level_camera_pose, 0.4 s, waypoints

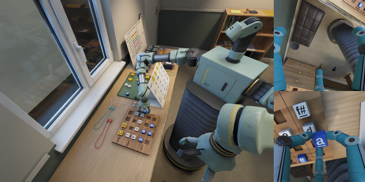R 13 940 642, 0 100 0, 91 0 41, 32, tips 0 -25 146, 21 11 146, -20 11 146. L 182 468 116, 0 100 0, -59 0 81, 142, tips 0 82 147, 71 -41 147, -71 -41 147. Base. Camera 1820, -4 73 68, 100 6 0
R503735410500600500591500541032t500500500i500500500m500500500 L546617279500600500441500581142t500500500i500500500m500500500 B500500500

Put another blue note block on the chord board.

R511740401500600500591499542017t500505498i494497498m505496498
